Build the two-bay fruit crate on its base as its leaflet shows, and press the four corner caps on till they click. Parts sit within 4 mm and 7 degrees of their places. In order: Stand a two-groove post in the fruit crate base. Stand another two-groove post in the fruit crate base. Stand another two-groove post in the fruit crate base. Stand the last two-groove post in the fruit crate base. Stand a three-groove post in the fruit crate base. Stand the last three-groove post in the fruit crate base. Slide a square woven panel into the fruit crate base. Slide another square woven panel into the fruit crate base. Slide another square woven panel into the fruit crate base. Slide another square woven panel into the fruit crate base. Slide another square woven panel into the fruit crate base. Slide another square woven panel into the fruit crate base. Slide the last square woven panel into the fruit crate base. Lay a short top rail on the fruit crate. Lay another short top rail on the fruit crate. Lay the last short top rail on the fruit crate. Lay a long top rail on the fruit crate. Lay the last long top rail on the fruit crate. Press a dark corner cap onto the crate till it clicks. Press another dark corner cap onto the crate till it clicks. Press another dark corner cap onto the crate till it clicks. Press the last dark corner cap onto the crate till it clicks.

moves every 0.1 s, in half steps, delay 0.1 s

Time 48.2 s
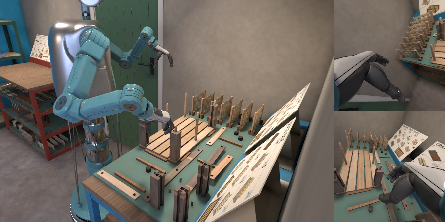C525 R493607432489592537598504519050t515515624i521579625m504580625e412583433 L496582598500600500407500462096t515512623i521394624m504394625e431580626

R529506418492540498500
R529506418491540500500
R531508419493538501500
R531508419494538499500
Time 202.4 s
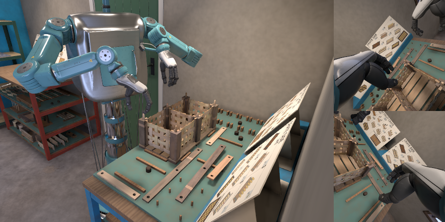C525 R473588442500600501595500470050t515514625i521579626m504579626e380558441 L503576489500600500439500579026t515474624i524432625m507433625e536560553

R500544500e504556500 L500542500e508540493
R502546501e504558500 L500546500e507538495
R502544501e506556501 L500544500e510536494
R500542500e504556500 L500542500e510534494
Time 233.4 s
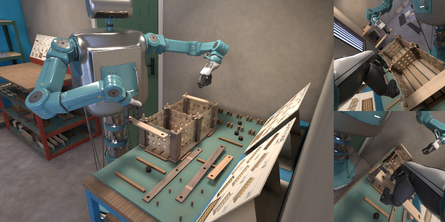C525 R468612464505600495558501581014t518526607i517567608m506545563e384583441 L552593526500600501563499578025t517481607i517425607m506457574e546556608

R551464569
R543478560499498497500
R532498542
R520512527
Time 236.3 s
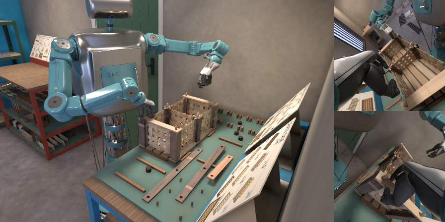C525 R480621480509599494560500580014t517526607i517567608m506545563e396589447 L552593526500600500563499578025t517481607i517425607m506457574e546556608

Rt500510496i502489495
Rt500504499i501496499
Rt500499500i500501500
Rt500498500
Rt500498500i500502500
Rt500497500i500502500
Rt499495501i499505500m500500502
Rt500497500m500499506
Ri499502499
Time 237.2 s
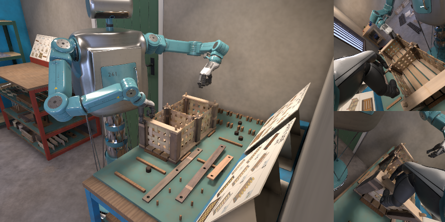C525 R480621480509599494560500580019t517523607i517569608m506545563e396589447 L552593526500600500563499578025t517481607i517425607m506457574e546556608

Rt500501499m500500506
R500498500t500498499i500502499m500500506
R500484500
R497464496i500502500m500500503
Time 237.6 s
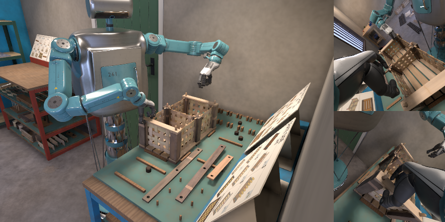C525 R480621480509599494560500580023t517521606i517573607m506544571e396589447 L552593526500600500563499578025t517481607i517425607m506457574e546556608

R490448485501500503500
R478438470503500504500
R466434454505500507500
R456436442505500507500
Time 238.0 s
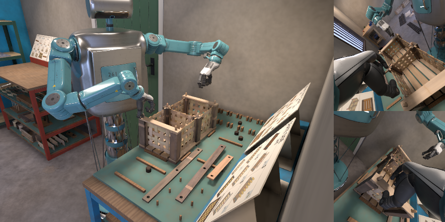C525 R478613478508600494560500580025t517519606i517575607m506544574e396585444 L552593526500600500563499578025t517481607i517425607m506457574e546556608

R456442439505500507500
R458450443505500507500
R464458449505500507500
R468466458503500506500
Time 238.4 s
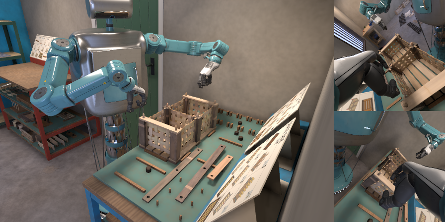C525 R468599465503600498560500580025t517519606i517575607m506544574e390578439 L552593526500600500563499578025t517481607i517425607m506457574e546556608

R477474467
R483480477
R492488486
hold
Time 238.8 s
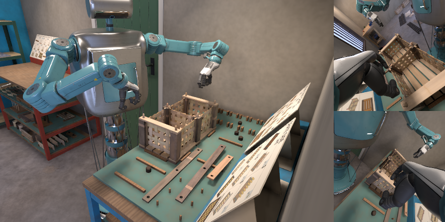C525 R463594459501600500560500580025t517519606i517575607m506544574e386574437 L552593526500600500563499578025t517481607i517425607m506457574e546556608

hold
hold
hold
B500500501
B500499505
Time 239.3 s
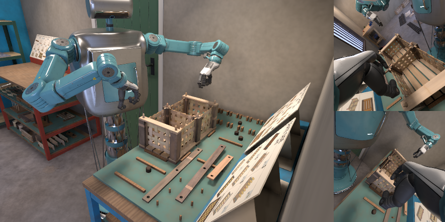C525 R463593457500600500560500580025t517519606i517575607m506544574e386573436 L552593526500600500563499578025t517481607i517425607m506457574e546556608

B499498513
B499496523
B498494532
B498492541
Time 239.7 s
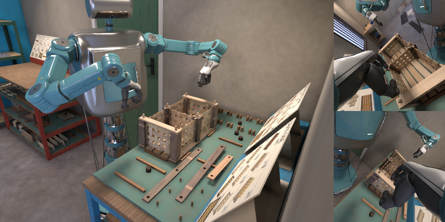C525 R466593459500600500556500583025t517519606i517575607m506544574e390573435 L552593532500600500559499581025t517481607i517425607m506457574e543556612

B497491549
B497489556
B497488562
B497487568
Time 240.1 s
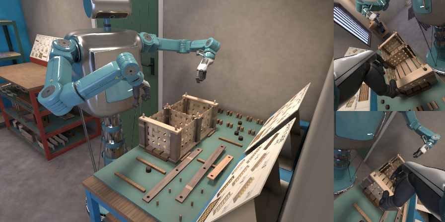C525 R476593465500600500542500591025t517519606i517575607m506544574e403573430 L550593551500600500545499589025t517481607i517425607m506457574e529556627

B497487573
B497486577
B496485580
B496484581
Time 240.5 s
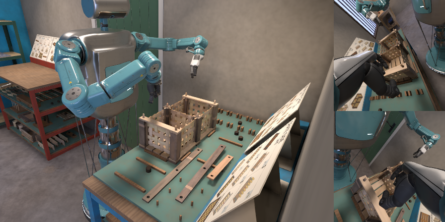C525 R487593475500600500524500597025t517519606i517575607m506544574e425573426 L543593573500600500527500596025t517481607i517425607m506457574e505556646

R498500499 B496485581
B497485580
B497485579
B497486576
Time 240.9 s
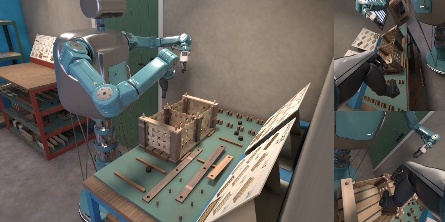C525 R499593493500600500496500600025t517519606i517575607m506544574e450573428 L526593602500600500500500600025t517481607i517425607m506457574e473556661

B497487571
B497488566
B497489560
B497490553
